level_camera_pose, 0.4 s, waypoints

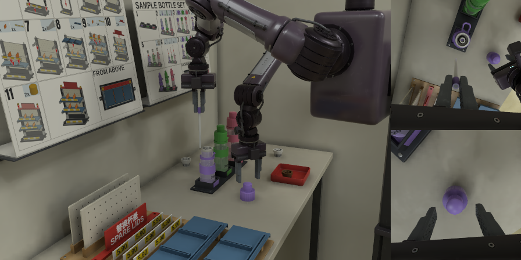R 166 551 1295, 0 100 0, 92 0 40, 63. L 4 322 1354, 0 100 0, 98 0 -22, 11. Base. Camera 632, -1 28 96, 100 3 0
R541638574500600500592500540063 L501580589500600500598500478011 B500500500

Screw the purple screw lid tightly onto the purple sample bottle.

L507581601500600500598500478009
